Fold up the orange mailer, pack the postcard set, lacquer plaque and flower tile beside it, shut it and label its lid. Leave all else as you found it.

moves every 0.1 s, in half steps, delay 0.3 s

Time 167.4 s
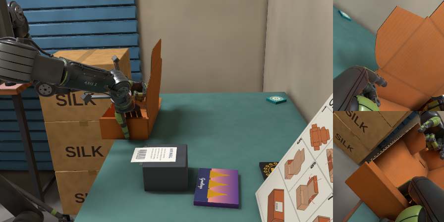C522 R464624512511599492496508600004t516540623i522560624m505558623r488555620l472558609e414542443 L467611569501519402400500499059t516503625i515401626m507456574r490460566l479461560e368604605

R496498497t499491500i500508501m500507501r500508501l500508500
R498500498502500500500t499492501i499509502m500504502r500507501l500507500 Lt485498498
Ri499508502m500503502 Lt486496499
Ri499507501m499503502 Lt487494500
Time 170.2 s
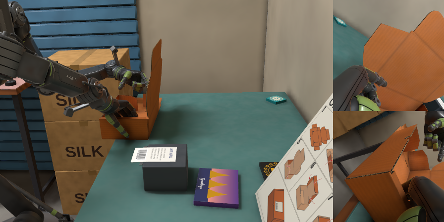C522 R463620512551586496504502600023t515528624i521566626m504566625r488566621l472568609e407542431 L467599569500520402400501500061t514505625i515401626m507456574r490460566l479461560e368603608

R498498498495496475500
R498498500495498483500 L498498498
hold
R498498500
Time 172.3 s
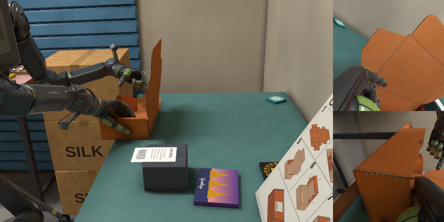C522 R464619512572570495502505600011t515533624i521560626m504558626r487559622l473561609e400555426 L467598569500520402400501500062t515506625i515401626m507456574r490460566l479461560e368603608

Rt502516494i499490497m501495498
Rt503526488i499485494m501491496r501496498
Rt504529486i499485493m500491495r501494497
Rt503528487i499484494m500490496l500499500
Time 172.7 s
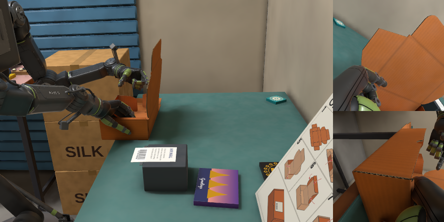C522 R464619512572569495502505600005t515536624i521557625m504556625r487554622l473554609e400555426 L467598568500520402400501500062t515506625i515401626m507456574r490460566l479461560e368603608

Rr501495498
hold
R499496494
R498496481
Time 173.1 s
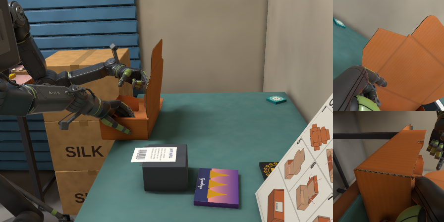C522 R464619511572570495502505600003t515537624i521557625m503555625r487553622l472553609e400555426 L467598568500520402400501500062t515506625i515401626m507456574r490460566l479461560e368603608

R496496469
R494496458
R494496450502498500500
R493498444
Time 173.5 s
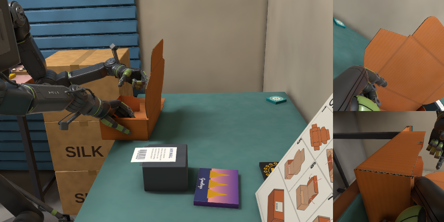C522 R464619509572570495502505600003t516537624i521556626m503555626r488553622l472553609e398554423 L467598569500520402400501500062t515506625i515401626m507456574r490460566l479461560e368603608

R493498442
R493498442500498500500
R493498444
R494498448
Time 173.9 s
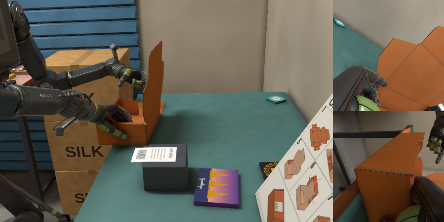C522 R463619496572570496501504600003t516537624i521556626m503555626r488553622l472553609e393550416 L467598568500520402400501500062t515506625i515401626m507456574r490460566l479461560e368603608

R494498456
R495498464
R496498477500498500500
R498498489
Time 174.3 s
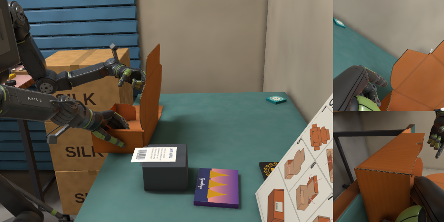C522 R462619485571570497500505600003t516537624i521557626m503555626r488553622l472553609e388544411 L466598568500520402400501500062t515506625i515401626m507456574r490460566l479461560e368603608

hold
hold
hold
hold
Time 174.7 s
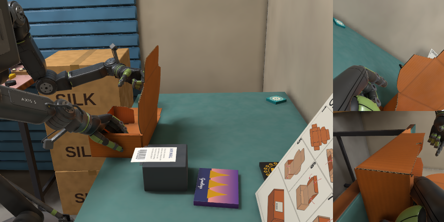C522 R462619482571570497499505600003t516537624i521557626m503555626r488553622l473553609e387542410 L467598568500520402400501500062t515506625i515401626m507456574r490460566l479461560e368603608

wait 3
R499508504495504495500
R499518504491510492500
R496524501489512494500
R498530500490510498500
R498534500492508500500
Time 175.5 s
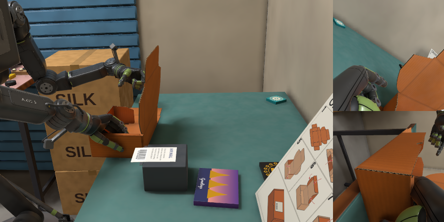C522 R462619482573568494502507600003t515537624i521556625m503554626r488553622l473553609e386547410 L466598568500520402400501500062t515506625i515401626m507456574r490460566l479461560e368603608

R498536498494508501500
R499534496496504501500
hold
R499532494
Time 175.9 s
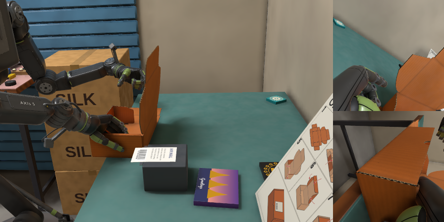C522 R462620483574566485509512599004t513535624i521555625m503553625r488552621l473553609e385551411 L466598568500520402400501500062t515506625i515401626m507456574r490460566l479461560e368603608

hold
hold
R499534494496502499500
R499536494
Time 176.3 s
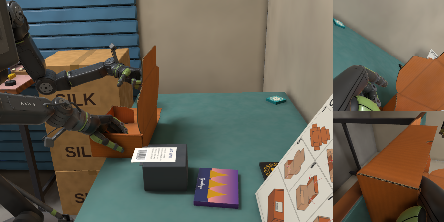C522 R462621483574566484510513599004t512535624i521555625m503553625r488552621l473553609e386551411 L466598569501520402400501500062t515506625i515401626m507456574r490460566l479461560e368603608

R499538494496502501500
R499540494496504501500
hold
hold
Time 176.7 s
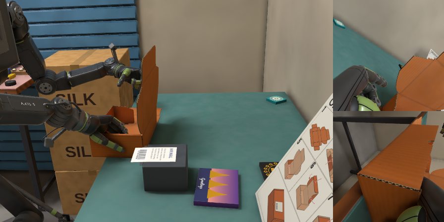C522 R462621483574565482511514598004t512535624i521555625m503553625r488551621l473553609e386552412 L466598569501520402400502500062t515506625i515401626m507456574r490460566l479461560e368603608

R499536494
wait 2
Li501499500
Lt500501499i502498499m499499511r500501505l500500501
Lt500504499i504496499m498489532r499499525l501502514
Lt500506499i505494499m498459547r496472550l499490538
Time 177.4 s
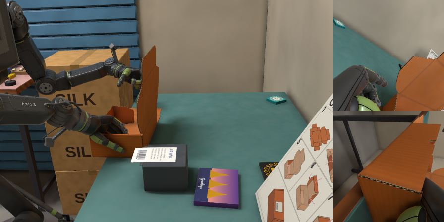C522 R462621483573565481512515598004t511535624i521554625m503553625r488551621l473553609e386553412 L466598569501520402400501500062t515506625i515401626m507456574r490460566l479461560e368603608

Lt500505499i504495499m499446537r496439548l493458546
Lm500457515r499442527l492438527
Lm500478501r501462504l495451504
Lm500488499r501484498l499475493
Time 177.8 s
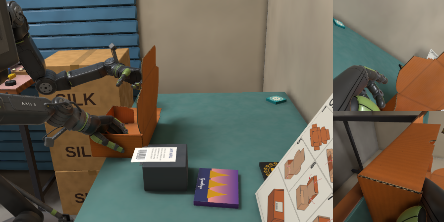C522 R462621483573565481512515598004t511535624i521554625m503553625r488551621l473553609e386553412 L466598569501520402400502500089t515511623i520395624m504420624r487433618l477449601e368603608

Ll500490495
R499534494 L512508490518504501500t500489501i500516501m500512500r500510499l501510504
R499532494 L523520474549508499500m500512500r500512500l500511505
R499528494 L532528461569512499500t500486501i500513501m500512500r500511500l500511504
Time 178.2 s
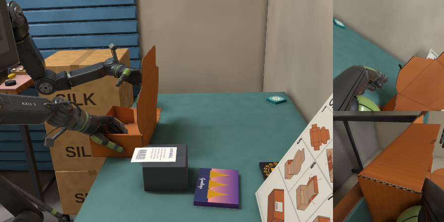C522 R462621483573565481512515598004t511535624i521554625m503553625r488551621l473553609e386553412 L466598569501520402400502500096t515512623i521394624m504395625r488394622l472399604e368603608

R499526494 L535532458576512499500t500488500i500512500m500512500r500511500l500510501
R499524494 L533532458578512499500t500488500i500512500m500512500r500511500l500504500e572470506
L531534457580512499500t500489500i500504500m500510500r500511500l500503499
L520536459566508497500t501492500i500502500m500502500r500508500l500502500
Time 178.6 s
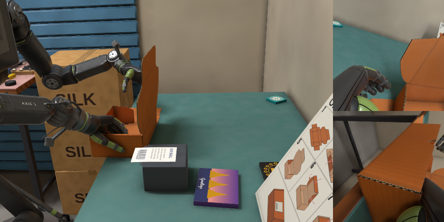C522 R462621483573565481512515598004t511535624i521554625m503553625r488551621l473553609e386553412 L472606562493567426400500510063t515494625i521417626m504414625r488412622l473417610e379597614

L499538463544504492500t500498500i500502500m500503500r500504500
L475534460526502493500t500496499i500504499r500502500
L459522459516500493500t501485498i500510499m500507499
L456512453511500494500t500495500i500503500m500502500
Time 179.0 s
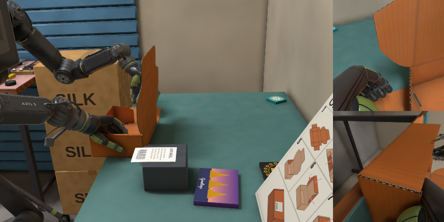C522 R462621483573565481512515598004t511535624i521554625m503553625r488551621l473553609e386553412 L474614555492590458401497514050t515485625i521421626m504420625r488421622l473418609e390594611

L467506449511500496500t500504501i500497501m500499500
L481504449511500498500
L493500454509500498500
L498500467505500497500t500503500
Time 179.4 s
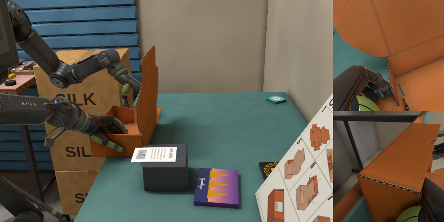C522 R462621483573565481512515598004t511535624i521554625m503553625r488551621l473553609e386553412 L466617546496595468401500514040t515479624i521425625m504423625r488421622l473419610e386598607

L501500484502500498500
L503500507498500500500i501500499
L506496532494500501500
L511488549491500502500
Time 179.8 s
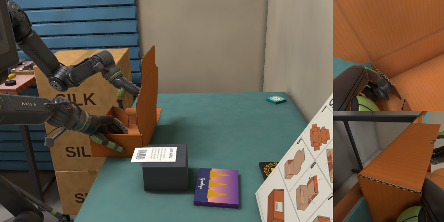C522 R462621483573565481512515598004t511535624i521554625m503553625r488551621l473553609e386553412 L465617539498596472401502514048t515485625i521422626m504422625r488421622l473419610e387598602

L518480552487500506500
L519480540487500506500
L510488520
hold
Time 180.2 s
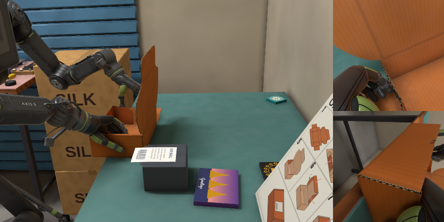C522 R462621483573565481512515598004t511535624i521554625m503553625r488551621l473553609e386553412 L467615548496594466401501514048t515485625i522422625m504422625r488421622l473419610e386597608

hold
hold
hold
L502502498
L504504499
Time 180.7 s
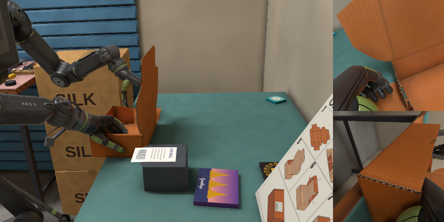C522 R462621483573565481512515598004t511535624i521554625m503553625r488551621l473553609e386553412 L468613550495593463401500514048t515485625i522422625m504422625r488421622l473419610e387596610

L504504499
hold
hold
R499520494 L492496511497524485500
R499514494 L479490522494548468500
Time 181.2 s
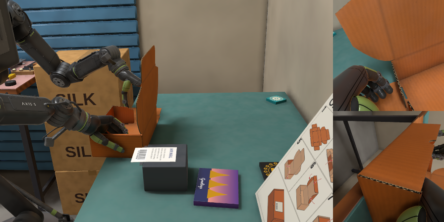C522 R462621483573565481512515598004t511535624i521554625m503553625r488551621l473553609e386553412 L468614550495593463401500514048t515485625i522422625m504422625r488421622l473419610e387596609

R499510494 L473488531496558460500
R499508494498500500500 L472488529496558460500
R499508494498498500500 L472488527494558460500
R497508493 L474488528494558460500e479478543
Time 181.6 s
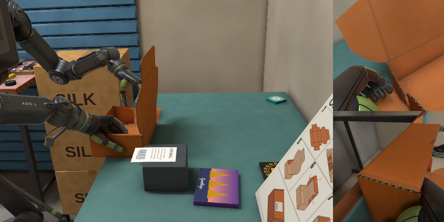C522 R462621483573566481512515598004t512535624i521555625m503553625r488551621l473553609e386552412 L465612554501592461411519541048t515485625i522422625m504422625r488421622l473419610e381593621

R497508493500496500500 L476486530494556460500e487488524
R497508495500496500500 L474488530493556462500e492494511
R495508495498496500500 L474498540490550466500
R495510495498496500500 L476508550485540471500
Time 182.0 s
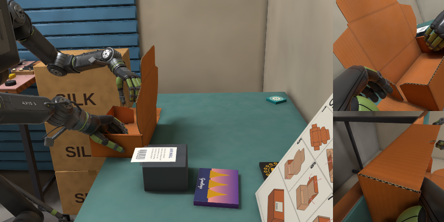C522 R462621483573566482510515598004t512535624i521555625m503553625r488551621l473553609e386552411 L460610560510589455445543572048t515485625i522422625m504422625r488421622l473419610e377589630

R495512495 L477524565480530480500
R495516495 L477536577476520487500
R495522495 L478542583473516493500
R495524493 L480544580474514495500
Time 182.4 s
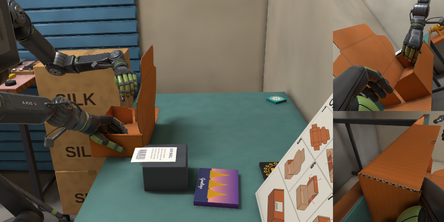C522 R462621483574565484508516598004t512535624i521555625m503553625r488551621l473553609e386551411 L455611570513580442480559578048t515485625i522422625m504422625r488421622l473419610e374589630

R495524493 L490528549484508497500
hold
L498502498
L499500496
